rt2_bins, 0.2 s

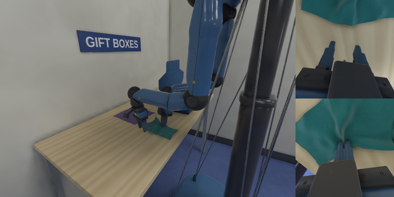R 329 31 22, 4 10 -99, 93 -38 0, 2. L 388 177 54, -7 -16 -98, -93 37 0, 45. Base. Camera -65 743 471, 56 -77 -31, -82 -57 -4

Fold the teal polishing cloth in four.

0 128 128 137 128 128 128 255 128 128 128 128 128 128 134 128 128 128
